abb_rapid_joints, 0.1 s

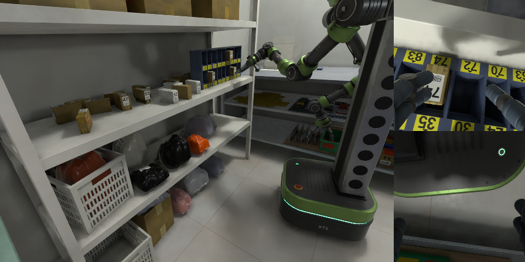R joints -5 -45 100 3 -95 4, 32 -220 445, 0 0 -100, 100 0 0, 126, tips 0 -75 146, 12 74 147, -12 74 147. L joints -54 40 75 -61 -99 -44, 619 -246 897, 78 -22 -58, 22 97 -8, 63, tips 0 40 146, 12 -39 147, -12 -41 146. Torso joints 448. Base. Camera 302 1248 1114, 38 -83 -41, -92 -39 -6
T_ROB_R: MoveAbsJ [-5.1,-44.5,99.5,3.4,-94.9,4.3], vmax, fine, tool0;
T_ROB_R: g_MoveTo 126.1;
T_ROB_R: Set_thumb [0.0,-74.8,145.6];
T_ROB_R: Set_index [11.5,73.6,146.7];
T_ROB_R: Set_middle [-11.5,73.6,146.7];
T_ROB_L: MoveAbsJ [-54.3,39.8,74.7,-61.2,-98.5,-44.3], vmax, fine, tool0;
T_ROB_L: g_MoveTo 63.4;
T_ROB_L: Set_thumb [0.0,40.4,145.6];
T_ROB_L: Set_index [11.5,-39.1,146.7];
T_ROB_L: Set_middle [-11.5,-41.1,146.5];
Set_torso [447.7];
Set_base [0.0,0.0,0.0];

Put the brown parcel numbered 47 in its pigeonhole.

T_ROB_R: MoveAbsJ [-5.3,-44.6,99.6,3.4,-94.9,4.4], vmax, fine, tool0;
T_ROB_L: MoveAbsJ [-50.9,30.9,92.7,-53.2,-103.0,-42.2], vmax, fine, tool0;
T_ROB_L: g_MoveTo 63.7;
T_ROB_L: Set_index [11.5,-39.3,146.7];
T_ROB_L: Set_middle [-11.5,-39.8,146.5];
Set_base [-0.1,0.1,0.0];
